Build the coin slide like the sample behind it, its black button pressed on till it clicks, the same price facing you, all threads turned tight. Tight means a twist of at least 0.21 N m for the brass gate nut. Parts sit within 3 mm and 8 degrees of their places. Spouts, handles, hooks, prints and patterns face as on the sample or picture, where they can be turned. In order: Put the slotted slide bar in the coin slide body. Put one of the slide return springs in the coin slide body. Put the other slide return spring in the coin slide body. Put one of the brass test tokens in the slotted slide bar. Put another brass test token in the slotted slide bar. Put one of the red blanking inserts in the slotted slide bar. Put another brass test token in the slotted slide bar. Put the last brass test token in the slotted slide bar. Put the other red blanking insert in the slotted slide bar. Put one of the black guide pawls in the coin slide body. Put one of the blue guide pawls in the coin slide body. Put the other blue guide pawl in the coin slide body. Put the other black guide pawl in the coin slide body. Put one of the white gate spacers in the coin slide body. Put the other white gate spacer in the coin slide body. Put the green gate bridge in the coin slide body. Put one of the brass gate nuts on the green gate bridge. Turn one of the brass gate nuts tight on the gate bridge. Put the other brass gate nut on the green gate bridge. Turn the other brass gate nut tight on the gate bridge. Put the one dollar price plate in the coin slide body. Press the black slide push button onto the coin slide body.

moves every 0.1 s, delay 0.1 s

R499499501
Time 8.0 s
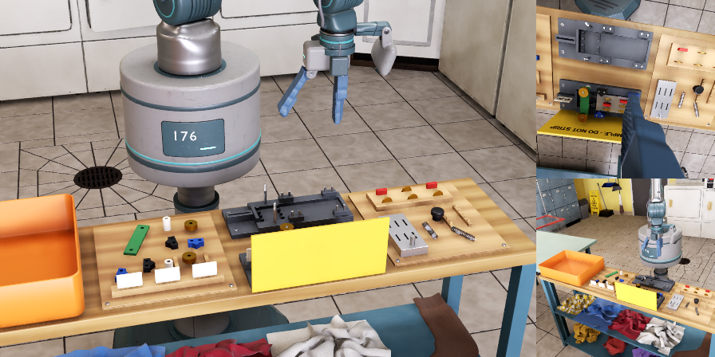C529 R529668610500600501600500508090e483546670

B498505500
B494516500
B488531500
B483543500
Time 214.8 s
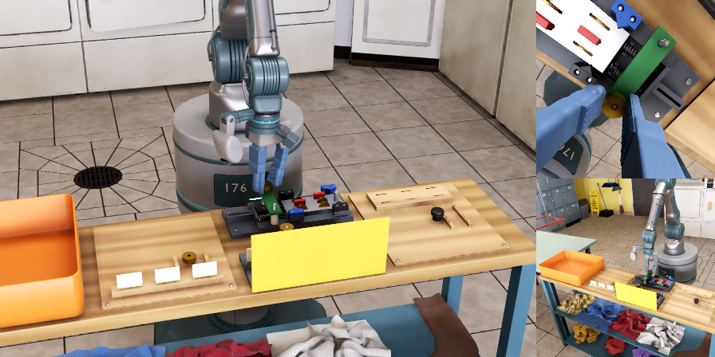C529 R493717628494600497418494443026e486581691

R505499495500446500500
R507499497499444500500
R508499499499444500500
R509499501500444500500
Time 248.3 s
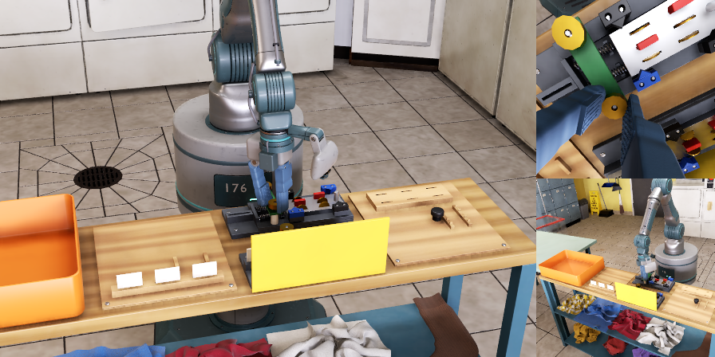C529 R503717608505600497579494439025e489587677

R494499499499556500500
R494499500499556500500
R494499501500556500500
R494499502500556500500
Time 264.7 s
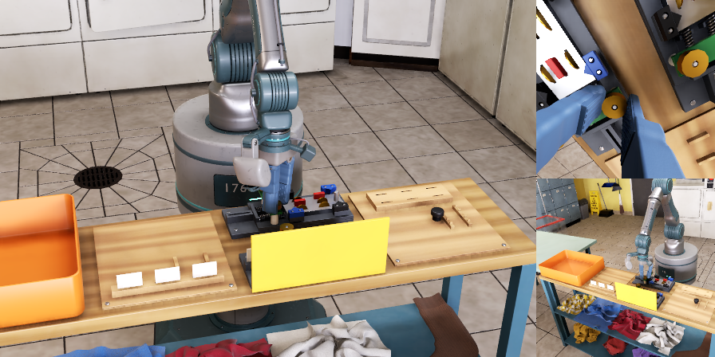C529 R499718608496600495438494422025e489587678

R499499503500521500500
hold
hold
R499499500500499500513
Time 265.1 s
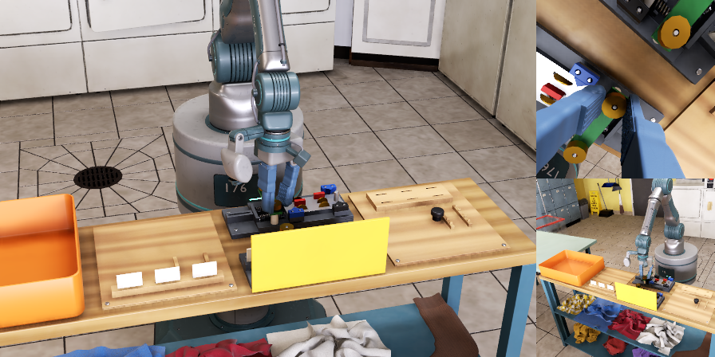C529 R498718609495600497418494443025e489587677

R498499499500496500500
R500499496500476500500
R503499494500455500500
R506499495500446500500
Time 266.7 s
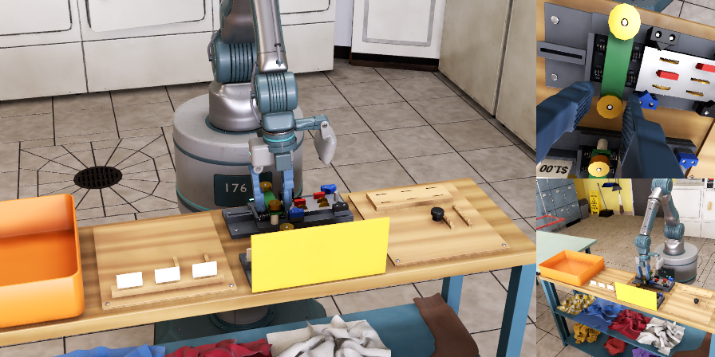C529 R505718612506600503594493534038e489587677

R495499509501444500500
R494499507500444500500
R493499506500444500500
R492499504500444500500
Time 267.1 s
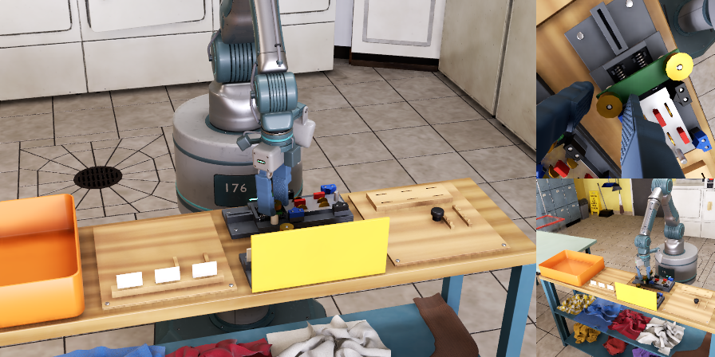C529 R503718614503600507546493588038e489587677

R491499502500444500500
R490499500500444501500
R491499499500444501500
R493499497500444500500
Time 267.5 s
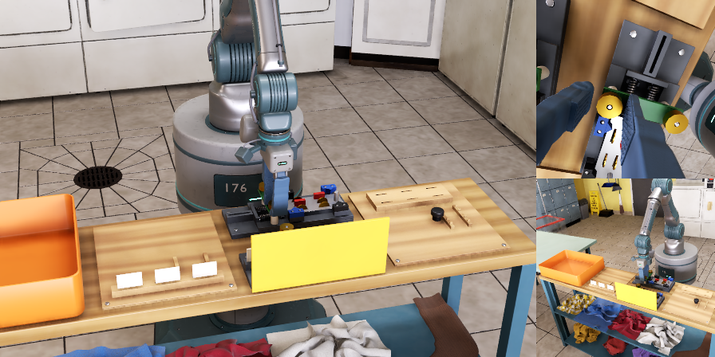C529 R499718615497600507464492593038e489587677

R494498495500445500500
R496498494499445500500
R499499494499448500500
R500499496500467501500
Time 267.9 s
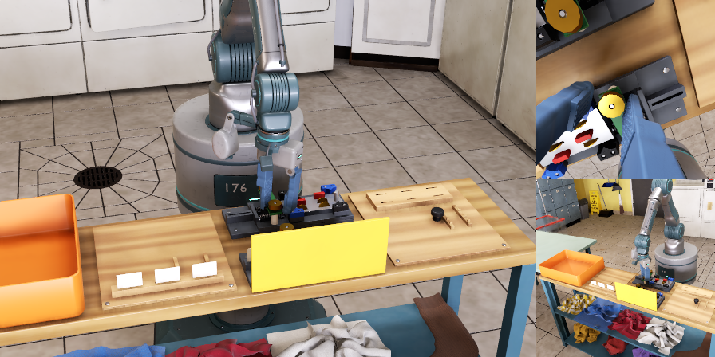C529 R497718612494600502404493527038e489587677

hold
R499499500500499500500
R499499501
hold
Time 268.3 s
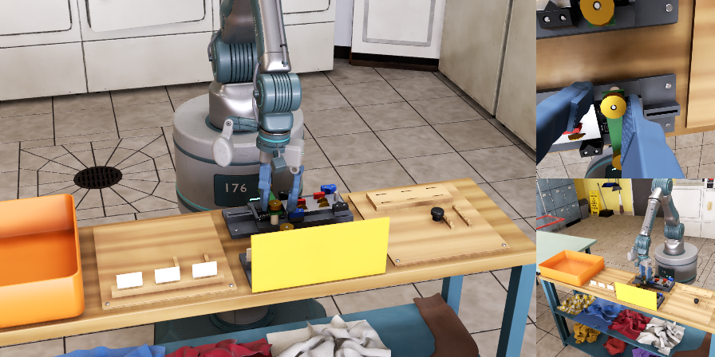C529 R497718611493600502402493517038e489587677

R500499501499500500462
hold
hold
hold
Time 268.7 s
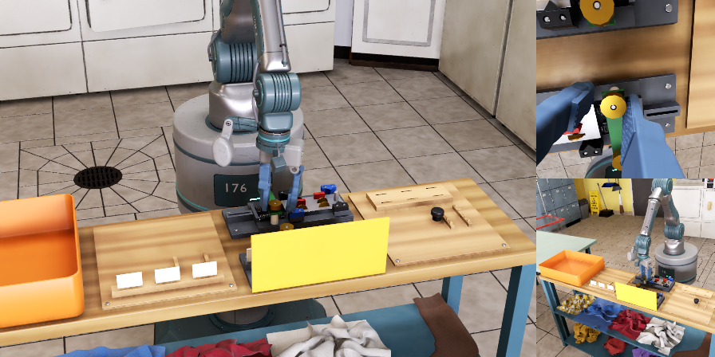C529 R497718611493600501402493517030e489587677

hold
hold
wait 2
R500499501500504500500
R501499503500524500500
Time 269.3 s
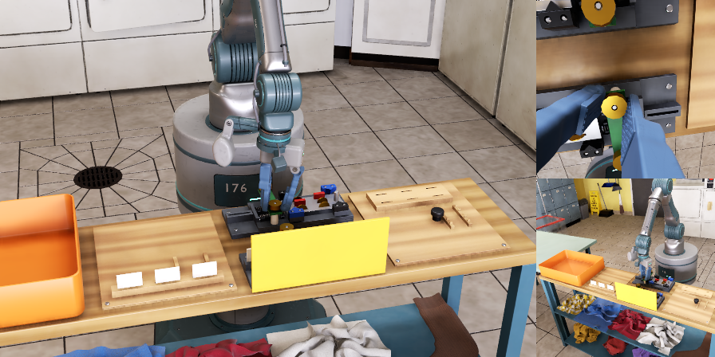C529 R497718611493600501402493518025e490587677

R502499506500545499500
R504499506500554499500
R504499505500556500500
R505499504500556500500
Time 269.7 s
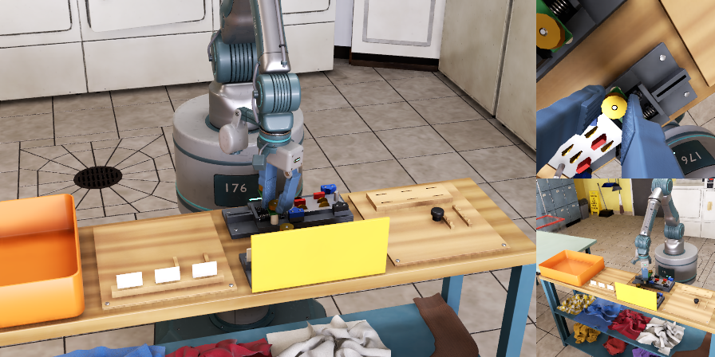C529 R499718613496600506442493581025e489588676

R506499503500556500500
R506499502500556500500
R506499501500556499500
R505499500500556499500
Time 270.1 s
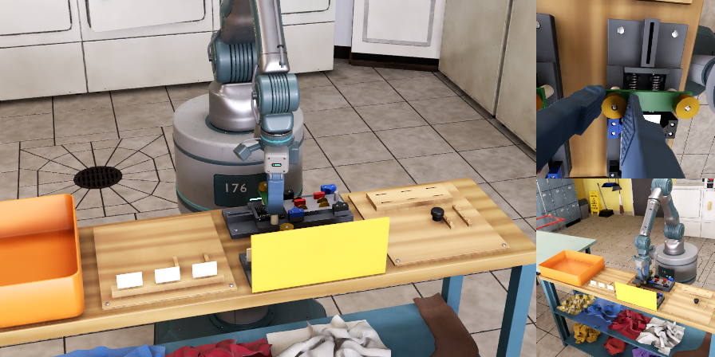C529 R501718614500600507512493599025e489588676

R505499499500556499500
R504499498500556500500
R503499497500556499500
R502499496500556499500
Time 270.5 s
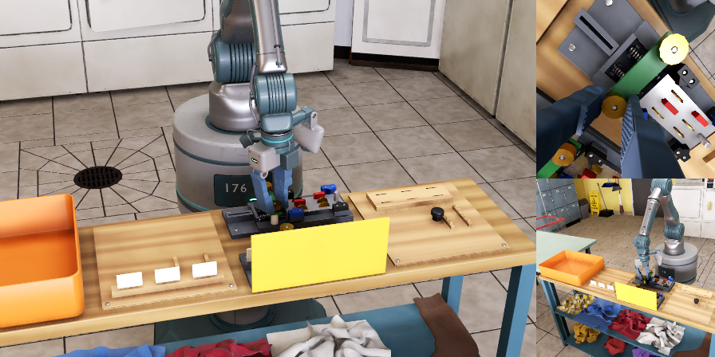C529 R504718612505600505582493557025e489588676

R501499496500556499500
R500499496500556499500
R499499496500556499500
R497499497500556499500
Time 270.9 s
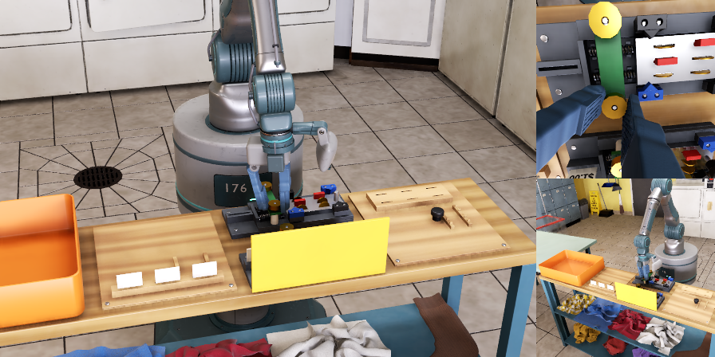C529 R504718609506600499597494477025e489587677

R497498497500553499500
R497498499500540500500
R498498500499526500500
R498498501499520500500
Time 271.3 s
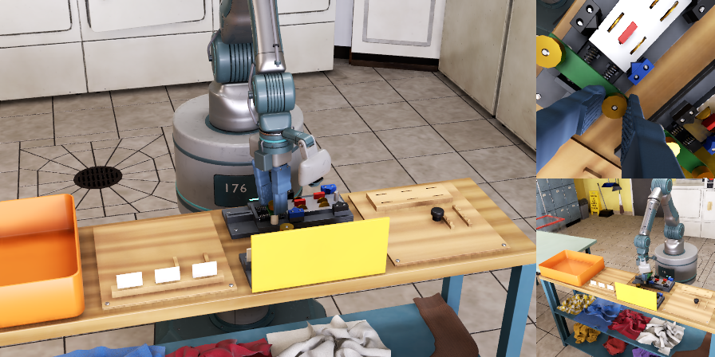C529 R503718608504600496561494421025e489587677

R499498501500519500500
R499498501500518500500
R498498501500521500500
R497499501500534500500
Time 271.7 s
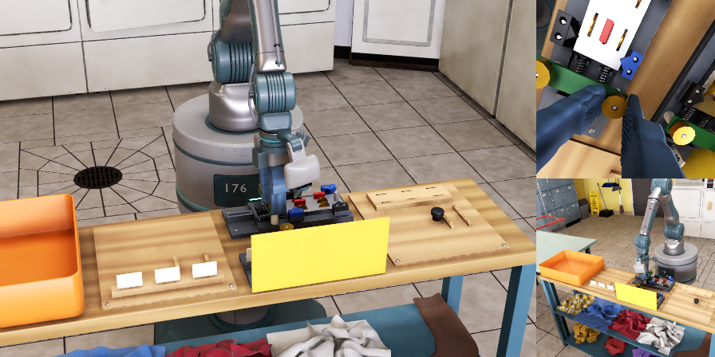C529 R502718607503600495535494407025e489587677

R495499502500548500500
R495499503500554500500
R495499504500556500500
R495499505500556500500
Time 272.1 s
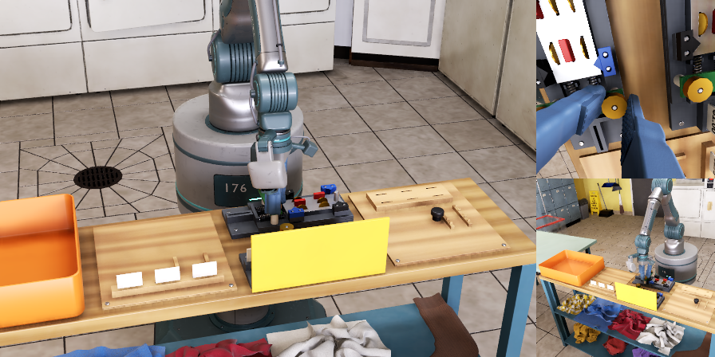C529 R499718607498600494465494406025e489587677

R496499505500552500500
R498499504500532501500
R500499502500511501500
R500499501500502500500
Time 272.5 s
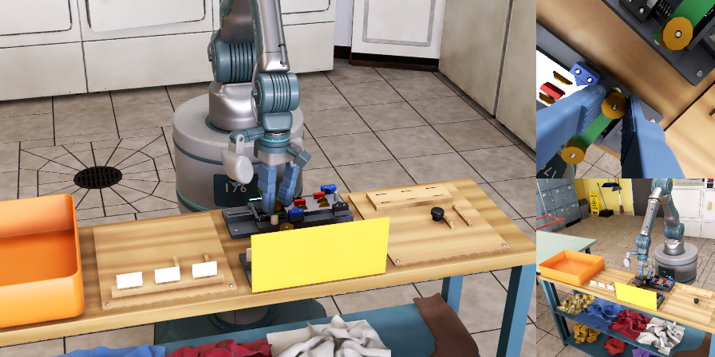C529 R498718609495600497418494443025e489587677

hold
hold
R499499500500499500513
R499499499500495500500
R500499496500476500500
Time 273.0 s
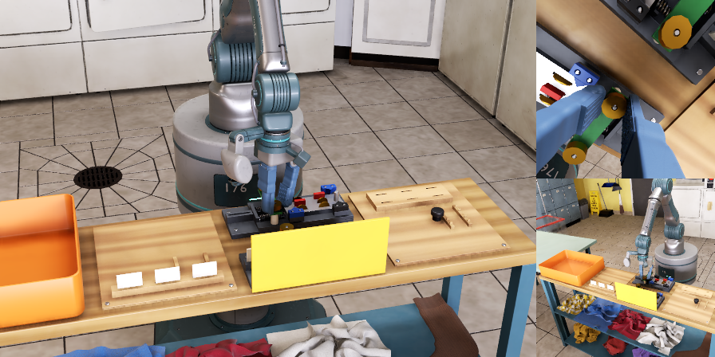C529 R498718608495600497418494443027e489587677

R503498495500454500500
R506498496499444500500
R508499497499442500500
R509499499500442500500
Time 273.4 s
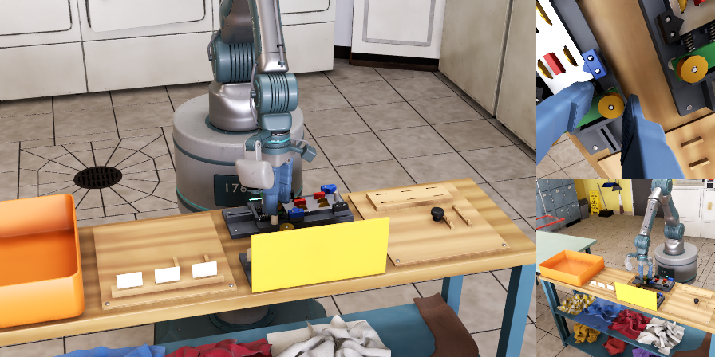C529 R499718606498600494462494408038e489587677

R509499501500442500500
R508499504500442500500
R507499506500442499500
R506498507500442499500
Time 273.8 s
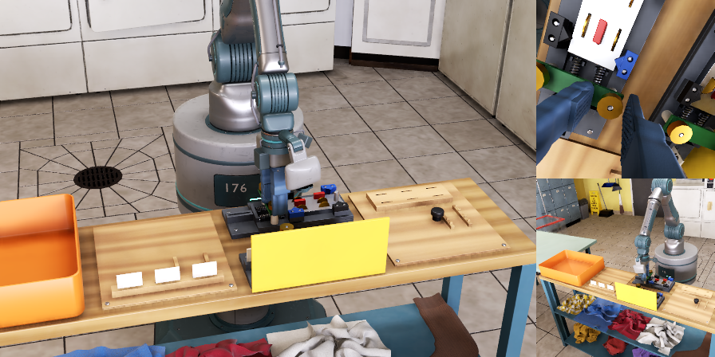C529 R503718607503600495546494412038e489587677

R505498507500443500500
R504499508500443500500
R502500510500442500500
R499499510500442500500
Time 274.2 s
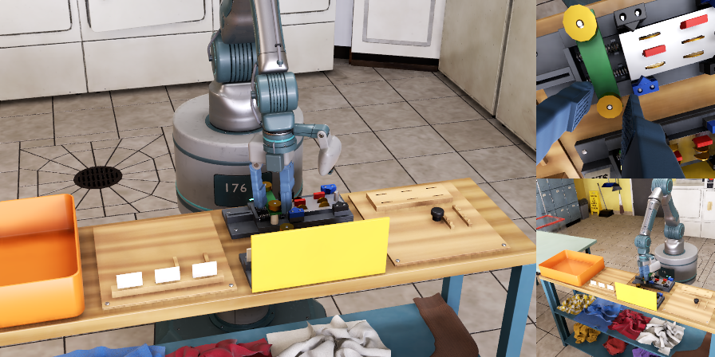C529 R505718610507600499597493478038e489587677

R498498510500442500500
R496499509501442500500
R494499507501442500500
R492499504500442500500
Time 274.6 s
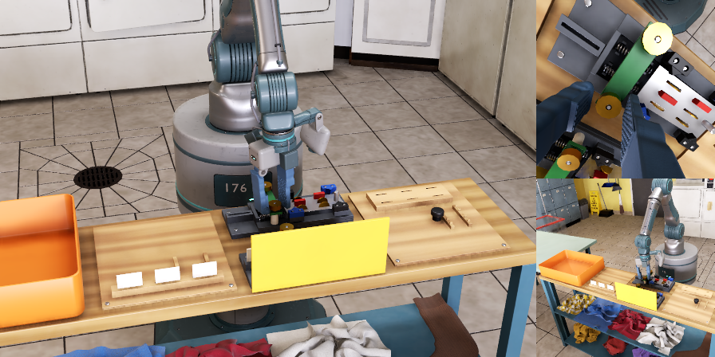C529 R504718613505600505579493561038e489587677

R491499502500446500500
R495499502500467500500
R498499501500489500500
hold
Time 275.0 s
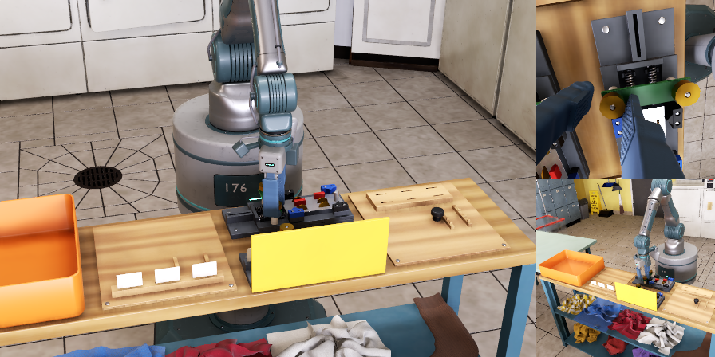C529 R501718614502600508519492598038e489588676

R500499501500500501500
R500499501
hold
R500499501500501500462
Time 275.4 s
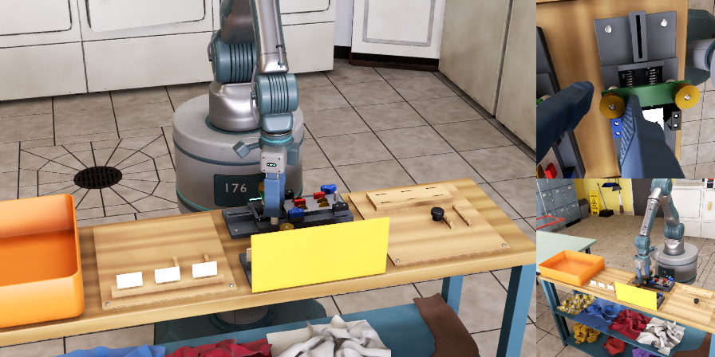C529 R501718614501600508517492598038e489588676

hold
hold
hold
hold
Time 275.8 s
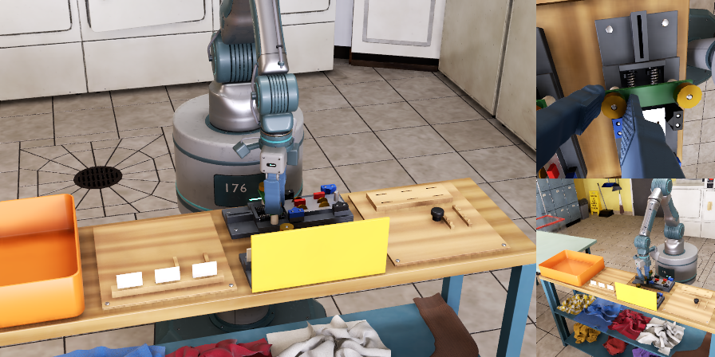C529 R501718614501600508518492598025e489588676

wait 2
R499498502
R500498502500504500500
R502499501500523500500
R504499499500545500500
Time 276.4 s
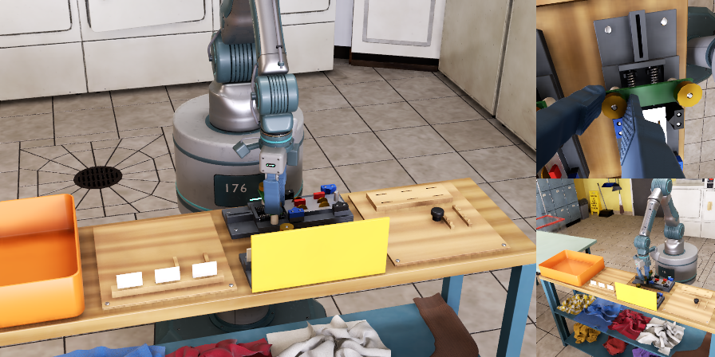C529 R502718614501600508524492597025e489588676

R505499498500555500500
R504499497500557499500
R503499496500558499500
R502499496500558500500
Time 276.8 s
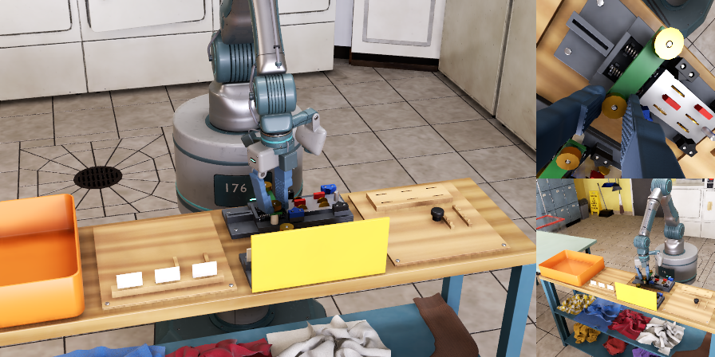C529 R504718612506600504592493540025e489588676

R500498496500558500500
R499498496499557500500
R498498496499557500500
R497498497500555500500
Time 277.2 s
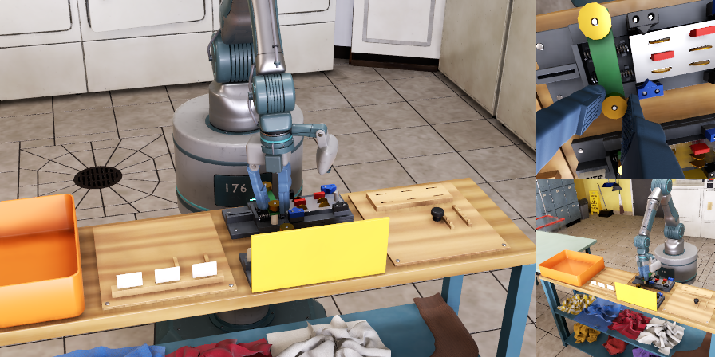C529 R504718609506600498590494457025e489587677

R498498499500539499500
R499498500500522499500
R499498501500514500500
R499498501499513500500
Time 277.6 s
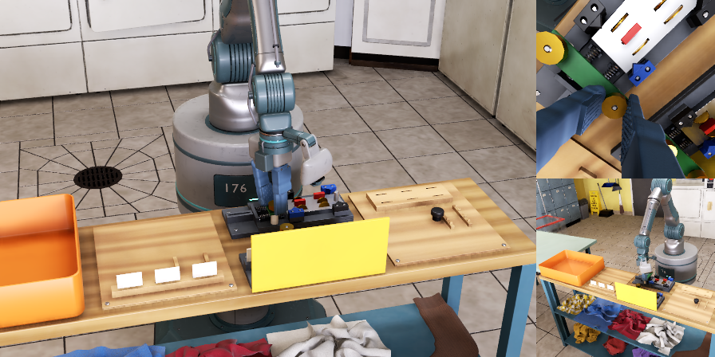C529 R503718608505600496566494425025e489587677

R499498501499513500500
R499498501500514500500
R499498501500519500500
R498499501500524500500
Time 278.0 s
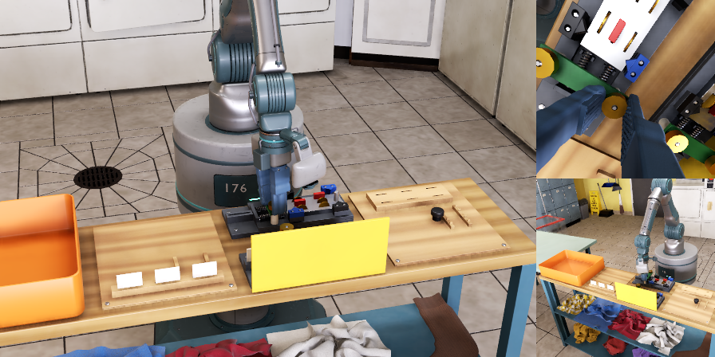C529 R502718607503600495549494413025e489587677

R498498501500525500500
R498498501500524500500
R498498501500524500500
R498498502500523500500
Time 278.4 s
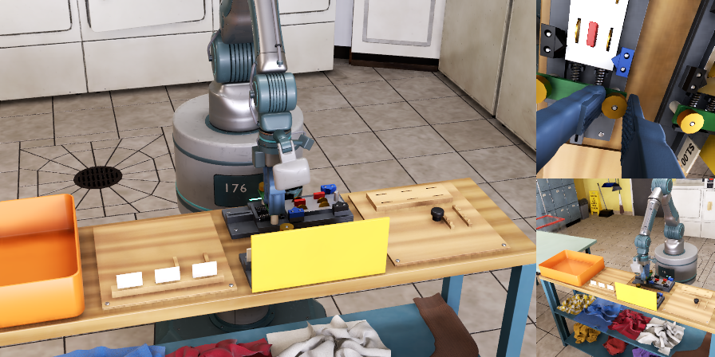C529 R501718607501600494515494401025e489587677

R499498502499518500500
R500499501500497500500
hold
hold
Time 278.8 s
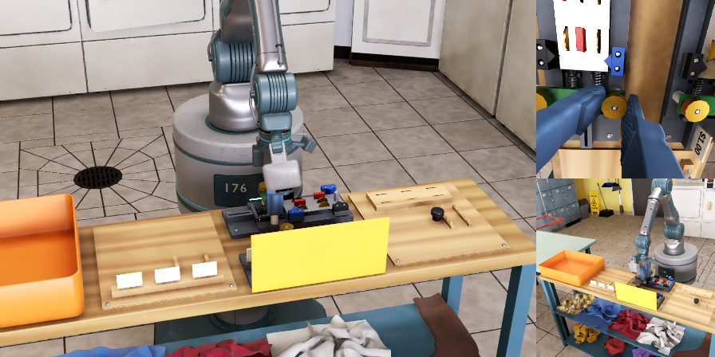C529 R501718607500600495504495400025e489587677

hold
hold
R499499501499510500500
R499498501499518500500
R499498501499514500500
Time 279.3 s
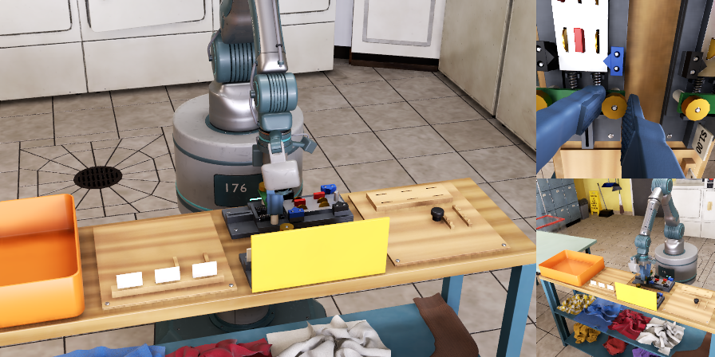C529 R501718607500600494496494400025e489587677

hold
R500498501500503500500
hold
hold
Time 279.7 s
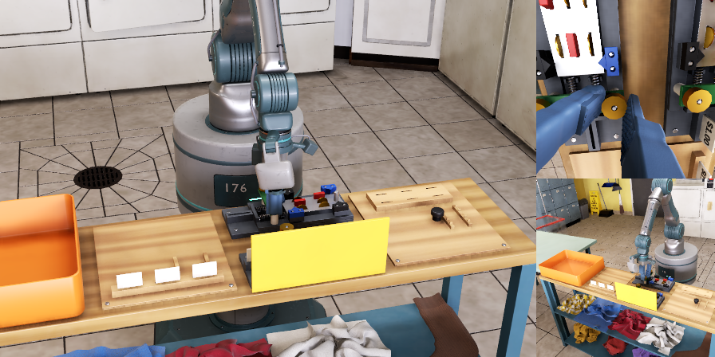C529 R500718607499600494488494401025e489587677

R500498501499501500513
hold
hold
hold
hold
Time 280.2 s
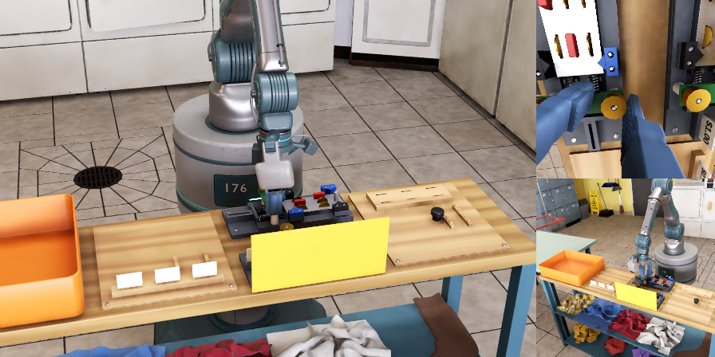C529 R500718607499600494488494401038e489587677

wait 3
R500498500
R499495499
R499487499
R497480497
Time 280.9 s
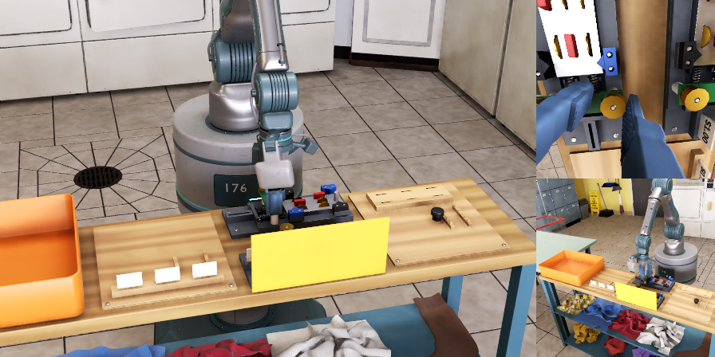C529 R500717607499600494487494401038e489587678

R486477487
R471480476501498500500
R460488467502494500500
R455495463502491500500
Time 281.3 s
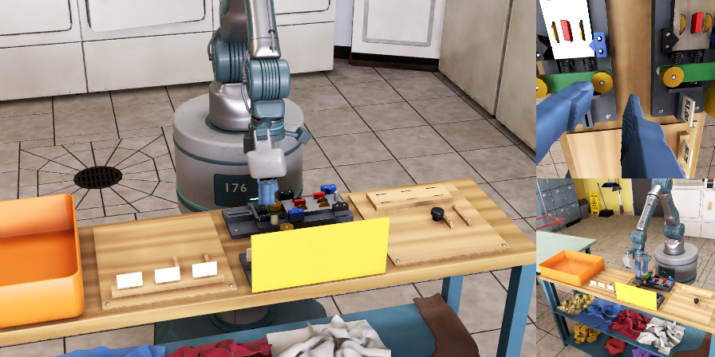C529 R494709601499600494488494401038e486586678

R454498462501489500500
R455499462501488501500
R455499463502487501500
R455500463502487501500
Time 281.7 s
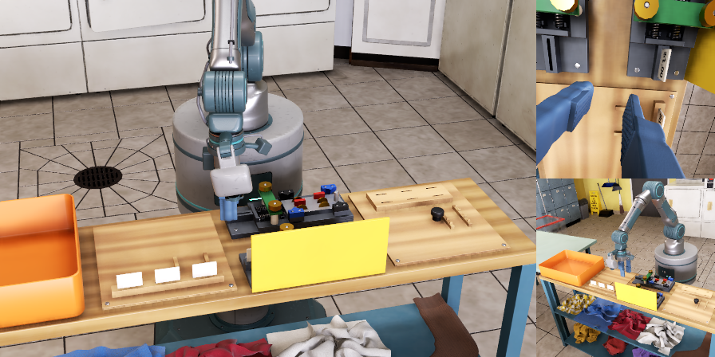C529 R476708583501600497504497400038e479594666

R455501463501489501500
R459503466501492501500
R467508472500495500500
R476512479499497500500
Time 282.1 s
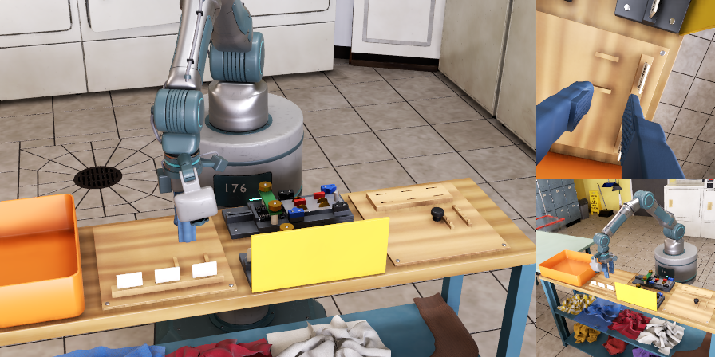C529 R455709564501600501522501402038e468609649

R486512488499499501500
R495509496
R499504500
hold
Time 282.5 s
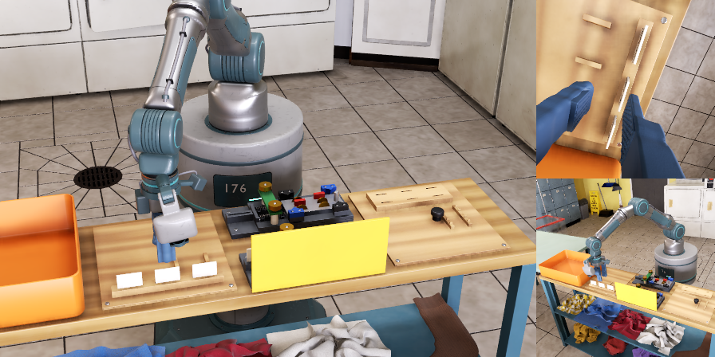C529 R450714559501600501524501403038e466614646

hold
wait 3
R502499501
hold
R502498501
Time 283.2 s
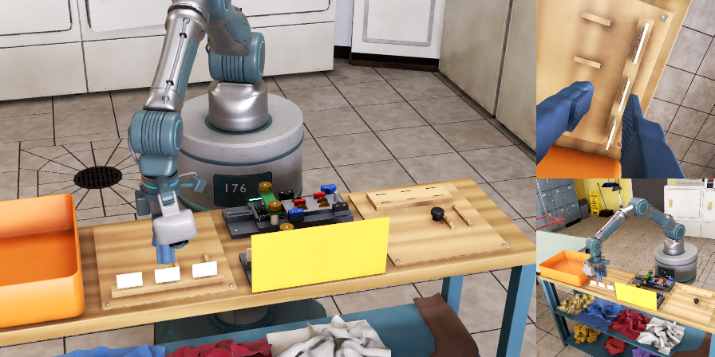C529 R450714559500600500523500403038e466614646

R501498501
hold
R501500501500500500476
R501509501
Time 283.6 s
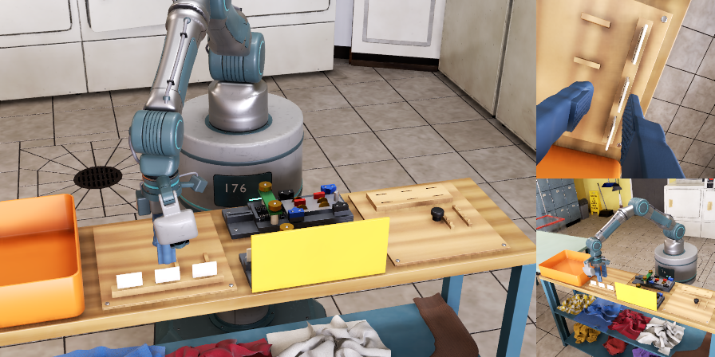C529 R450714559500600500523500403038e466614646

R500518501
R500521501
R501517501500500500500
R501513502
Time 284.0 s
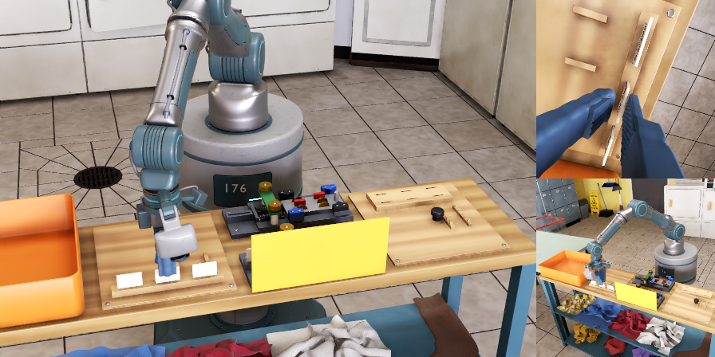C529 R450722559500600501523501403014e466616644

R501508502
R500503501
hold
R501499501
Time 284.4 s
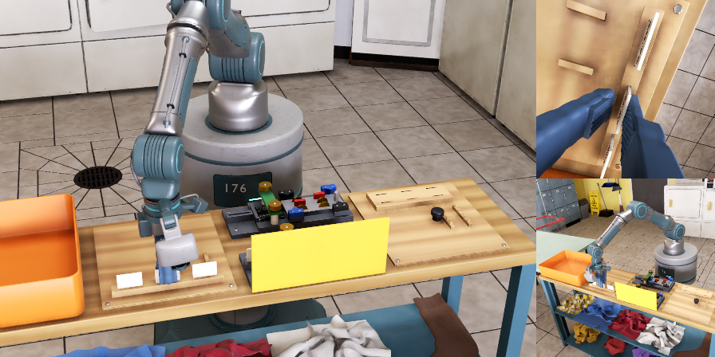C529 R450725559500600501523501403014e466618642

hold
R501498501500500500486
hold
hold
hold
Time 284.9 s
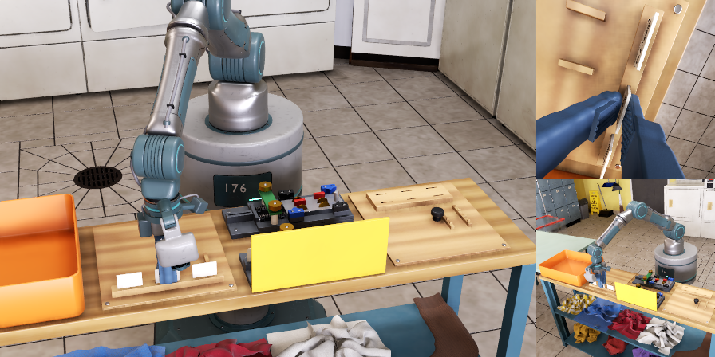C529 R450725559501600501523501403002e466618642

hold
hold
R501494500
R501488500
R501481501
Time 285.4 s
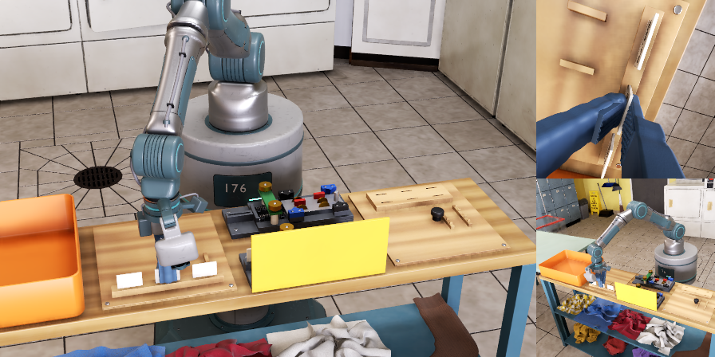C529 R450724559501600501523501403002e466618643

R504477505
R514477522
R525480540
R532486551
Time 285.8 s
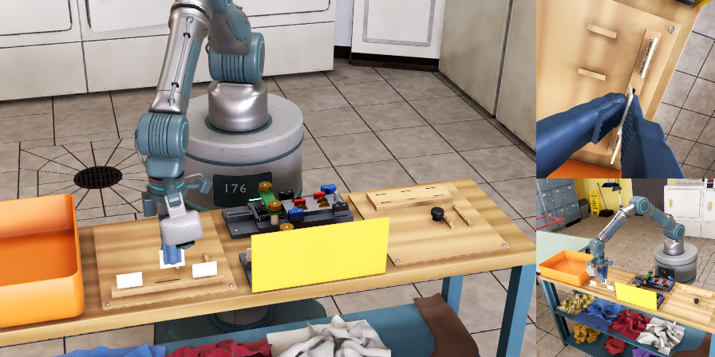C529 R454716565500600500523500403002e467611647

R535494555
R536499557
R536499557
R535499556
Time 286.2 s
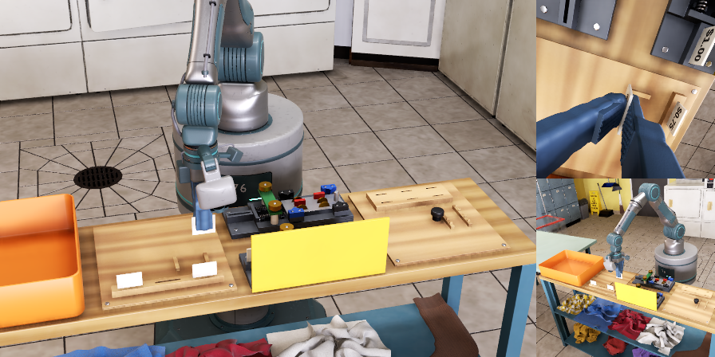C529 R467714590500600500523500403002e474595664

R533501554
R529505547
R523509537
R514511523
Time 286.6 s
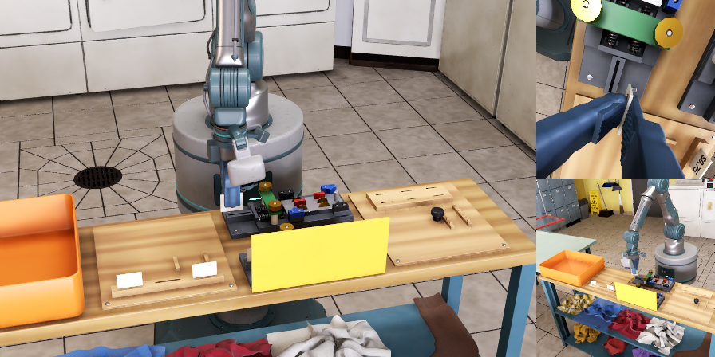C529 R480716612500600500523500403002e480586679

R507510511
R503506504
hold
hold
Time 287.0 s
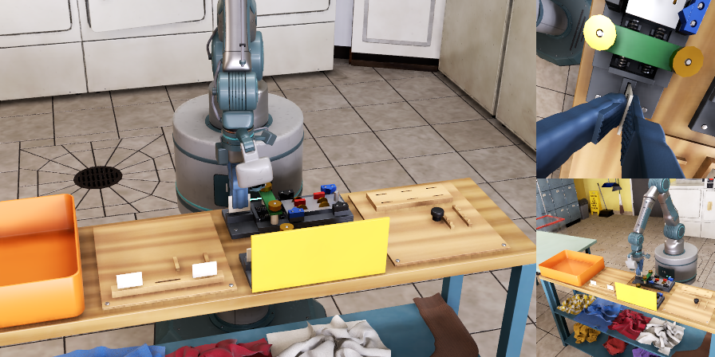C529 R483720616500600501523501403002e481585680

hold
hold
hold
R499499500
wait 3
R500500501
R500502501
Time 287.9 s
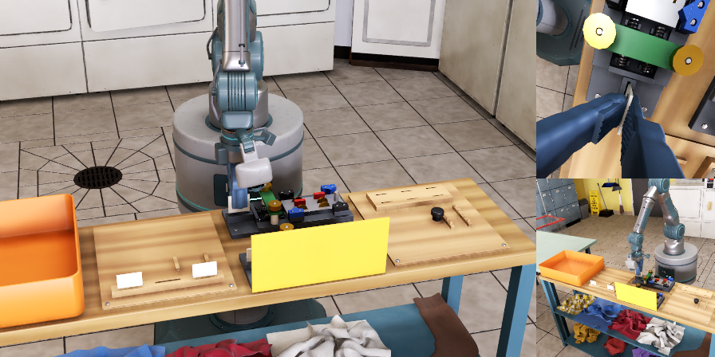C529 R482719616500600501523501403002e481585680

R500504501
R500504501
R500504501
R500504501
